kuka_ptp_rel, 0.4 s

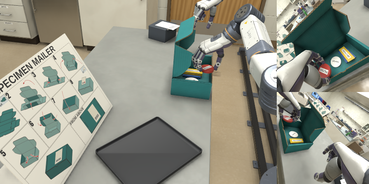R joints 70 62 -61 92 97 -54 -20, 621 -289 936, 15 14 -98, 72 67 21, 45, tips 15 6 124, 15 88 125, 7 43 74, -10 40 66, -21 39 59. L joints 76 19 -75 102 42 -96 78, 566 4 890, -1 0 -100, -100 -6 1, 44, tips 15 -16 125, 22 -75 126, 4 -76 126, -13 -69 122, -28 -72 109. Torso joints 598. Base. Camera 568 912 1374, 23 -79 -57, -96 -28 0

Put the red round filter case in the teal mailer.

R: PTP_REL {A1 0.04, A2 0.04, A3 -0.01, A4 0.15, A5 -0.08, A6 0.00, A7 0.14}
R: GRIP(45.3)
L: PTP_REL {A1 0.48, A2 -5.25, A3 -0.25, A4 -8.17, A5 -1.01, A6 2.29, A7 -1.91}
L: GRIP(29.0)
